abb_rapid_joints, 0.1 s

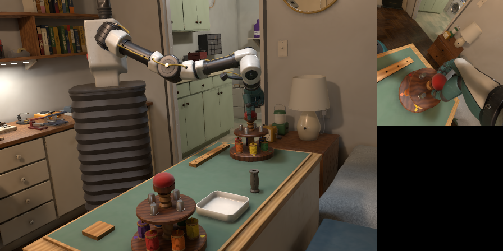R joints 53 33 45 58 -98 -83, 551 -423 174, 0 0 -100, 40 92 0, 45, tips 16 16 125, 24 75 125, 6 76 126, -10 40 66, -22 39 60. Torso joints 446. Base. Camera 115 -1718 479, 14 96 -24, 99 -16 -7
MoveAbsJ [52.5,32.9,44.6,58.0,-98.3,-82.8], vmax, fine, tool0;
g_MoveTo 44.9;
Set_thumb [15.7,15.5,124.5];
Set_index [23.7,75.2,125.4];
Set_middle [6.1,75.6,125.6];
Set_ring [-10.0,39.8,65.9];
Set_little [-21.6,39.0,59.5];
Set_torso [445.6];
Set_base [0.0,0.0,0.0];

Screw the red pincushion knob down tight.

MoveAbsJ [52.8,32.9,44.1,57.9,-98.5,-83.3], vmax, fine, tool0;
g_MoveTo 42.8;
Set_thumb [15.2,19.8,124.0];
Set_index [23.7,72.9,125.4];
Set_middle [6.1,74.1,125.0];
Set_ring [-10.1,39.7,65.8];
Set_little [-21.5,39.0,59.4];
